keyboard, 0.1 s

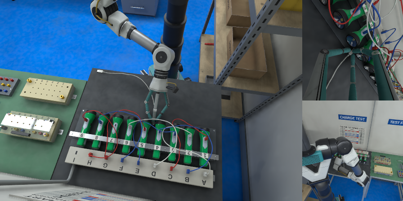R 13 772 258, -13 69 -71, -91 -36 -19, 10, tips 0 -14 198, 4 3 197, -12 8 199. Base. Camera 1594, 0 91 42, 100 0 0

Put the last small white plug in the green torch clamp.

> z5 thumb 0 -1 0 middle -1 0 0
